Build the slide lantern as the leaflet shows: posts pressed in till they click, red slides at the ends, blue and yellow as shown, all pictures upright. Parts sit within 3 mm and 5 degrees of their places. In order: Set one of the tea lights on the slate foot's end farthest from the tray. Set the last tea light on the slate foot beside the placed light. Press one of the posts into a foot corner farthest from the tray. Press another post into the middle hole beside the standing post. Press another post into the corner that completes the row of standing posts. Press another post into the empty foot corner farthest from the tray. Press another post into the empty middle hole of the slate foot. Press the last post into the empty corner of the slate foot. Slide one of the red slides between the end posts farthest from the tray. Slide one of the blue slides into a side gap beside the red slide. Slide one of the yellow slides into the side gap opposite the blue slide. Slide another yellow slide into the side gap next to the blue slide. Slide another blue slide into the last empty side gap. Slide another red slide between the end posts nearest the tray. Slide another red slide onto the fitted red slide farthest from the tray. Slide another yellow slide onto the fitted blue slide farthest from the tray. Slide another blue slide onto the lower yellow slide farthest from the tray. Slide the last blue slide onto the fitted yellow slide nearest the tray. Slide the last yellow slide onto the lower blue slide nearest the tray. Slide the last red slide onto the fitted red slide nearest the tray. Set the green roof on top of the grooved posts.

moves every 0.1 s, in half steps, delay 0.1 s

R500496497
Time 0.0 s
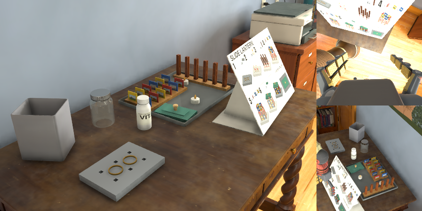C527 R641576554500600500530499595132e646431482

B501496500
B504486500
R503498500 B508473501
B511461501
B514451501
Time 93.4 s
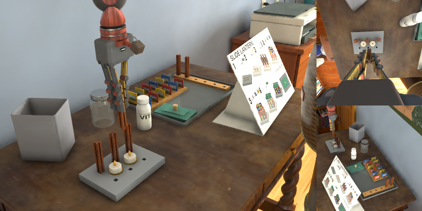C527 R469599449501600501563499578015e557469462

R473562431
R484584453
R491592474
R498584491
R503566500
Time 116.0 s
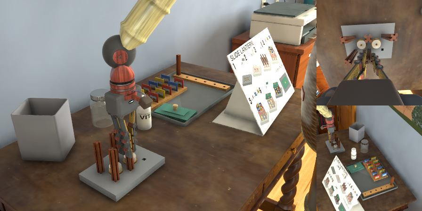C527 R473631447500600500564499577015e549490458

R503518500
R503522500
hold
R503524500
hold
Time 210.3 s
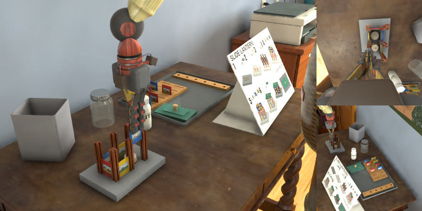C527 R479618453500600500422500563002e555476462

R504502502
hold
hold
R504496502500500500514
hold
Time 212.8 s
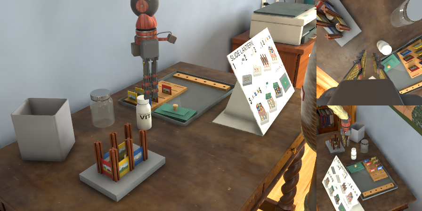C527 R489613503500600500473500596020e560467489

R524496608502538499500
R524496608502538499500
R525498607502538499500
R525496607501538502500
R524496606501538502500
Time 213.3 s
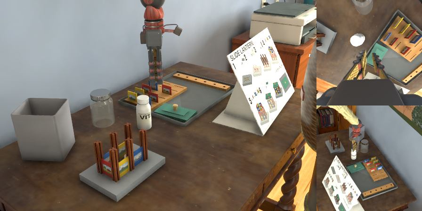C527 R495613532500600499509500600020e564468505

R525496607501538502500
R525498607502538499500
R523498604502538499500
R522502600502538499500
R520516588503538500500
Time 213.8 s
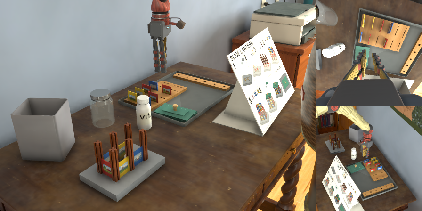C527 R500613560500600499543501590020e568472520

R518528577501536502500
R515548564501526502500
R513566552503514500500
R509574532503506500500
R504564515
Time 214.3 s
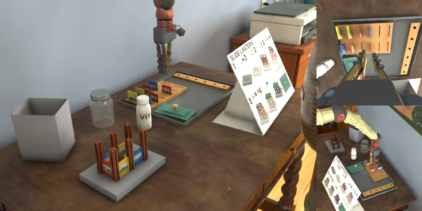C527 R504626579500600499563500577020e568484533

R503542503
R503522497
R502506496
hold
hold
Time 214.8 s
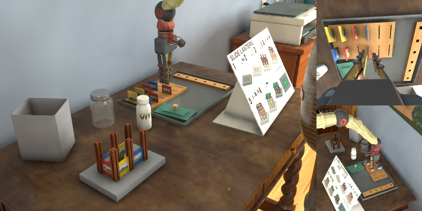C527 R505635580500600500564500577020e567493535

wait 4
R500496494
R499496493
hold
hold
R502498499
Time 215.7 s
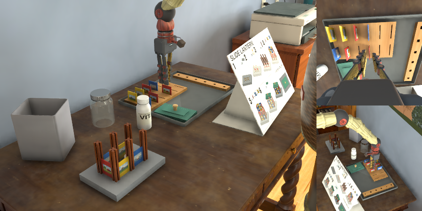C527 R504635580500600500564500577020e567493535

R502510499
R502524496
R502528496
R500520497500500500500
hold
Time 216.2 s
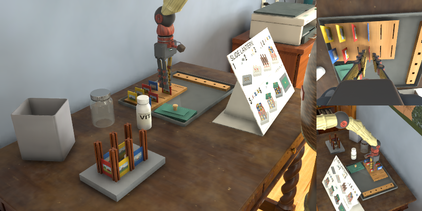C527 R504640580500600500563500577020e566497535

hold
R502494499500500500480
hold
hold
hold
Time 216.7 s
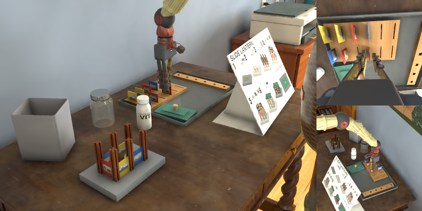C527 R504641580500600500563500577020e565498536

R502496496
hold
hold
hold
hold
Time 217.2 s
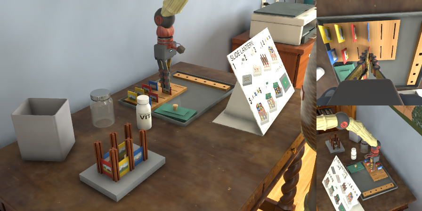C527 R504641580500600500563500577002e565498536

hold
hold
hold
R502478499
R502456499
R500426497
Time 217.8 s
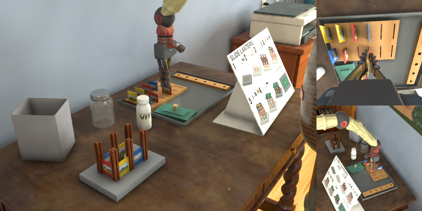C527 R504639580500600500563500577002e566497535

R502404496
R499388493
R499388483
R493396464
R488406442
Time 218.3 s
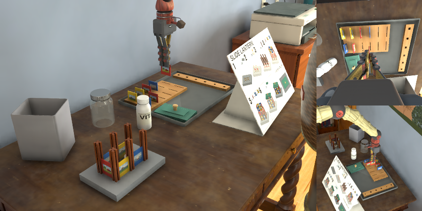C527 R504613578499600500564500577002e570478531

R481428419497500497500
R478450403
R477474393496500495500
R475486390
R476496389497500497500
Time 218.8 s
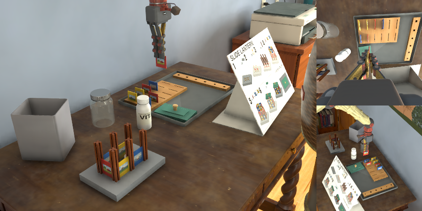C527 R498599554502600499564500577002e570464518

R476496389497500497500
R478496390
R476496392496500498500
R476496392496500498500
R475498393496500498500
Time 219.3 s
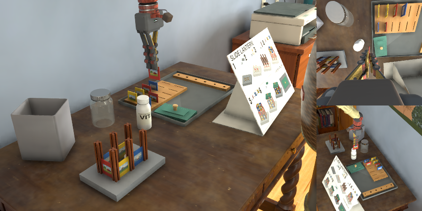C527 R491599525504600497564499577002e566462503

R476496394496500498500
R477496393496500498500
R477496393496500498500
R477496393497498497500
R477498393497500497500
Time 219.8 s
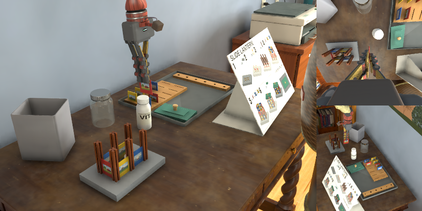C527 R484599496507600495563500577002e561463489

R476498394496500498500
R477500396496500498500
R477504402496500498500
R485524426
R494538456
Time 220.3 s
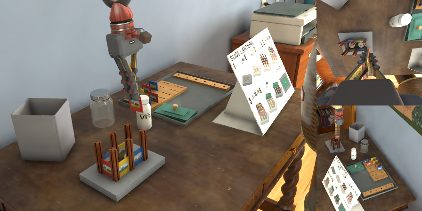C527 R477601468509599494563499578002e556468474

R499536480
R500520497
R503508503
hold
hold
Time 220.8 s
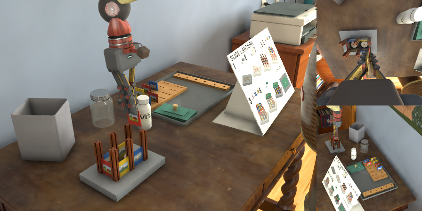C527 R476608464509599493563500578002e553474471

hold
hold
R503496503
R504496505
R504496505
hold
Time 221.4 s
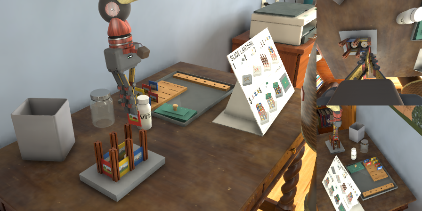C527 R476608464509599493563500578002e553474471

hold
hold
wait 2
R503500503
R504504505
R503506503499500498500
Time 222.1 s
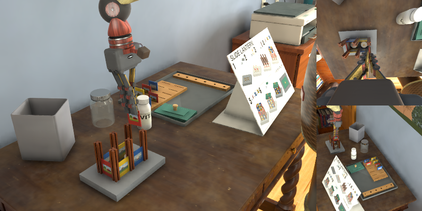C527 R476609464509599493563500578002e553474471

R501504502
R500502503
R501502504501500502500
R504500502505500506500
R507498499508500512500
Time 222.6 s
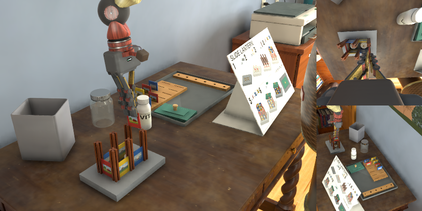C527 R476611465509599493563500578002e552476472

R510498497512500514500
R510500497510500512500
R507506496
R506510500501500502500
hold
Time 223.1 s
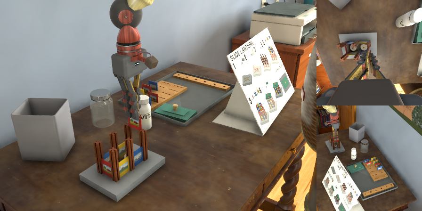C527 R478612463500600500563500578002e556472469

R504500502
hold
hold
hold
hold
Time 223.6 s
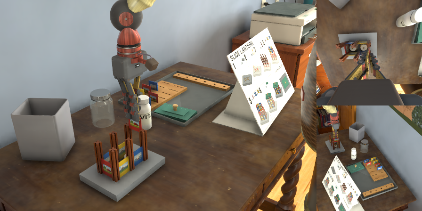C527 R478613463500600500563500578002e555472468

R503510500
R503524500
R504532502
R504528502
R504514502
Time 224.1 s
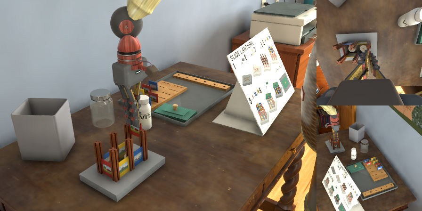C527 R477619463500600500563500578002e554476468

R504502502
hold
hold
hold
R504496502500500500514
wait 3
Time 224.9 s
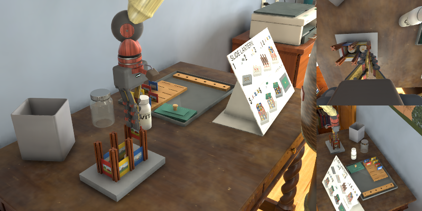C527 R478620463500600500563500578003e553477468

R501496502
hold
hold
hold
hold
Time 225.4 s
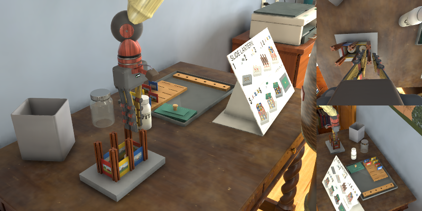C527 R477620463500600500563500578020e553478468

hold
hold
R504480505
R503466513
R504460541
R507466573
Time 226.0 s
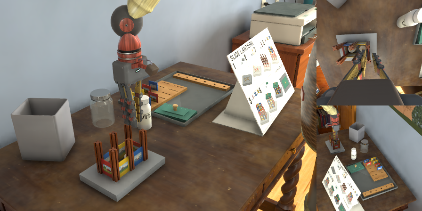C527 R478616465500600500563500578020e554475469

R505476595
R508490606
R508498609
R507498607
R507496604
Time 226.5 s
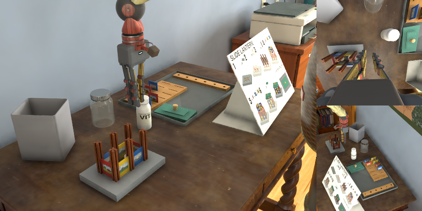C527 R479613492500600499563500578020e556472483

R508494606
R508496609
R508496609
R507496607
R507496607
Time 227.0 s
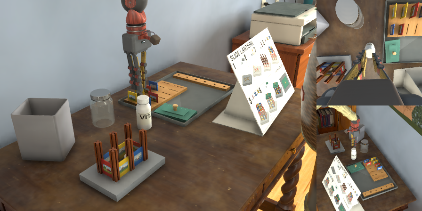C527 R480613520500600499563500578020e557474498

R507498607
R507496607
R507496607
R508498606501500502500
R508498606
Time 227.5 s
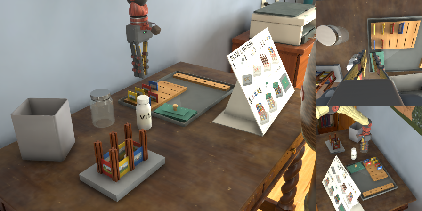C527 R481613549501600499563500578020e558480514

R508500606
R507514604
R506532597
R506556579
R504570557
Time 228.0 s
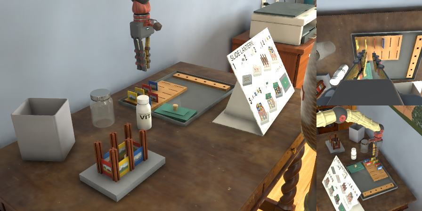C527 R482618577500600499563500578020e560492529

R503572531
R503560513
R503540500
R502520496
R502506496
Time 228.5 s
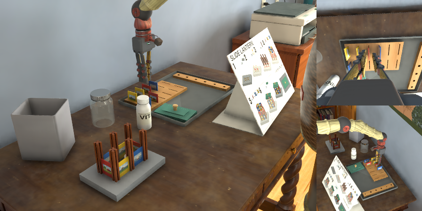C527 R483634584500600500563500578020e559510534

hold
hold
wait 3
R502494496
R502494493
R502494493
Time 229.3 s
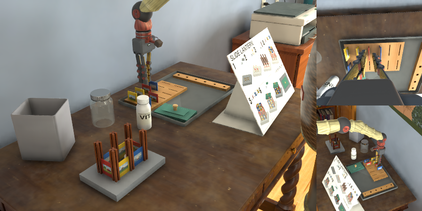C527 R483635584500600500563500578020e559511534

hold
hold
R503512497
R504524499
R506526498
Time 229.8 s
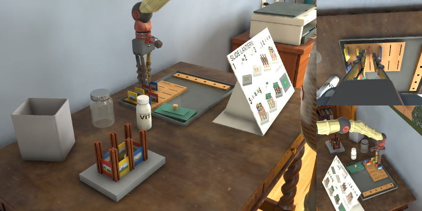C527 R483637583500600500563500578020e558511534

R502516499
hold
hold
R503494497500500500480
hold
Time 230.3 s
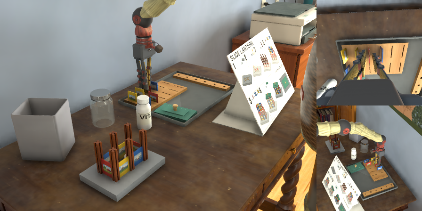C527 R483640583500600500563500578020e558515534

hold
R502496496
hold
hold
hold
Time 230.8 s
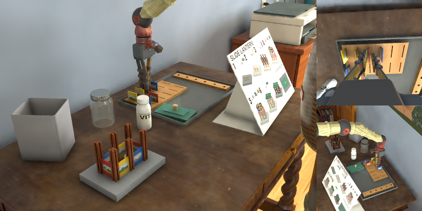C527 R483641583500600500563500578009e558515534

R503496497
hold
hold
hold
hold
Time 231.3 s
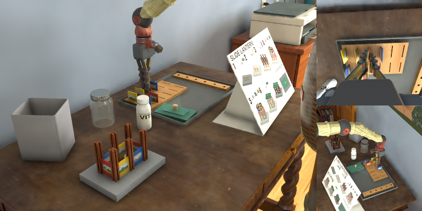C527 R483641583500600500563500578002e558515534

R503478497
R503456497
R502424499
R502402496500500500500
R501388492
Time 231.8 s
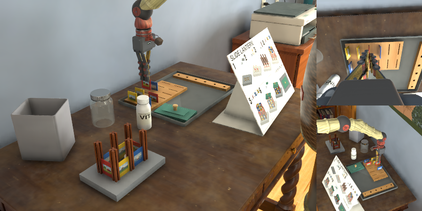C527 R483630583500600500563500578002e559508534

R499386480
R495394460
R491406440
R487428417497500497500
R483450399
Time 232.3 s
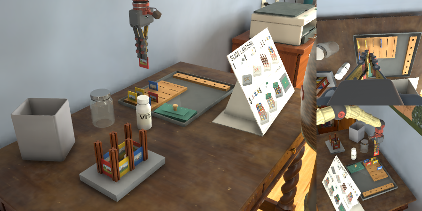C527 R481604574499600500563500578002e562485528

R482474389497500497500
R482488389497500497500
R482496389497500497500
R482496389497500497500
R482494389497500497500
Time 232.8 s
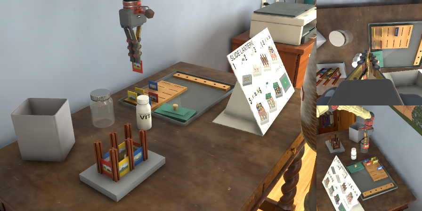C527 R476599545502600499563500577002e559476513

R484496388
R485496390496500498500
R483496391
R482496392496500498500
R483498391
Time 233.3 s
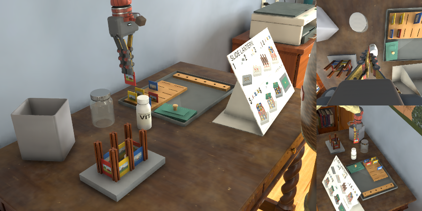C527 R471599515504600497563500578002e555473498

R483496391497500497500
R483496391
R482496392497500500500
R483496394497500500500
R483496394496500498500
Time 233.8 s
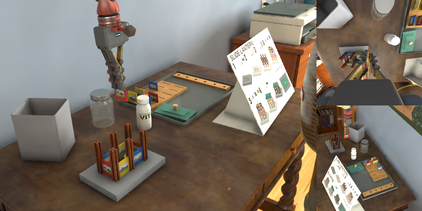C527 R465599485506600496563499578002e552475483

R483496394
R485496392496500498500
R483496391
R483498394497500500500
R485506399499500498500
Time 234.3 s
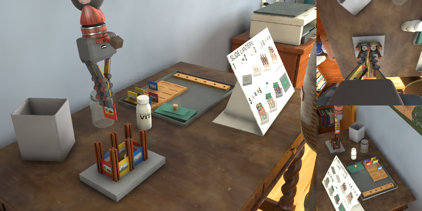C527 R460599455508599494563500578002e549480468

R488522424
R494540453497500500500
R500536482
R503522497
hold
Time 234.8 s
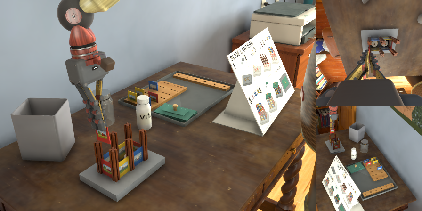C527 R457607440509599493563500578002e545491459

R507500502
hold
hold
hold
hold
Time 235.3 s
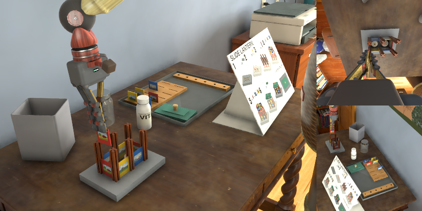C527 R457608440509599493563500578002e545491459

hold
hold
hold
R505496506
hold
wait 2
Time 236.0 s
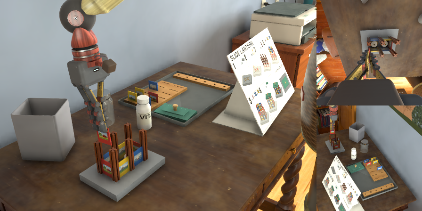C527 R458608441509599493563500578002e545491459

hold
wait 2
R503502503
R501508502
R501508502
R500502503
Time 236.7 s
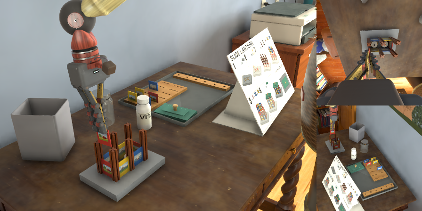C527 R457610441509599493563500578002e545492459

R504498502504500505500
R507498499509500511500
R510500497512500514500
R510500497509500513500
R507504499
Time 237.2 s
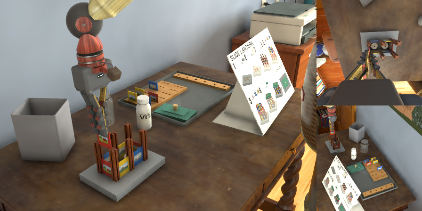C527 R458611440502600498563500578002e547489457

R506508500503500503500
R504506502
hold
hold
hold
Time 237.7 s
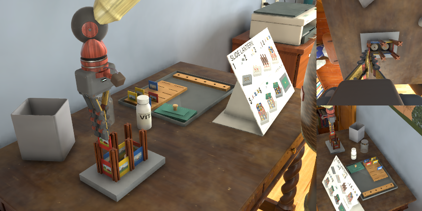C527 R459613440500600500563500578002e548488456

R504510502
R504524502
R504532502
R501528502
R503516500
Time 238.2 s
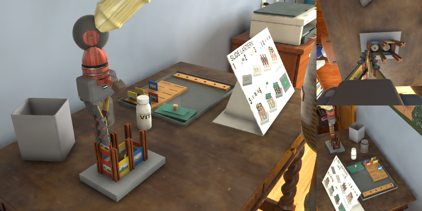C527 R459618440500600500563500578002e547491456

R504502502
hold
hold
R504496502499500498514
hold
